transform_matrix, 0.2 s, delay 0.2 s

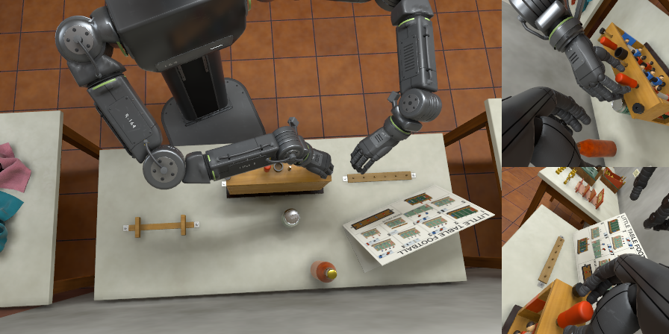R 449 209 900, 0 0 -100, 57 82 0, 35, tips 12 16 104, 17 63 106, 3 63 105, -11 63 102, -23 65 92. L 504 318 995, 34 0 -94, 1 100 0, 50, tips 13 -8 105, 18 -70 105, 3 -71 105, -11 -71 102, -23 -73 92. Base. Camera 597 -49 1946, -20 8 -98, 39 92 0
right matrix: -0.822 0.569 -0.002 0.449 0.569 0.822 0.001 0.209 0.002 -0.001 -1.000 0.900; gripper: 0.035; thumb: 0.012 0.016 0.104; index: 0.017 0.063 0.106; middle: 0.003 0.063 0.105; ring: -0.011 0.063 0.102; little: -0.023 0.065 0.092
left matrix: -0.942 0.012 0.336 0.504 0.013 1.000 0.000 0.318 -0.336 0.004 -0.942 0.995; gripper: 0.050; thumb: 0.013 -0.008 0.105; index: 0.018 -0.070 0.105; middle: 0.003 -0.071 0.105; ring: -0.011 -0.071 0.102; little: -0.023 -0.073 0.092
base: 0.000 0.000 0.000

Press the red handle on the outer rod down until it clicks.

right gripper: 0.021; thumb: 0.013 0.023 0.104; index: 0.017 0.054 0.106; middle: 0.003 0.055 0.105; ring: -0.011 0.056 0.102; little: -0.023 0.058 0.092
left matrix: -0.942 0.012 0.336 0.504 0.013 1.000 0.000 0.318 -0.336 0.005 -0.942 0.995
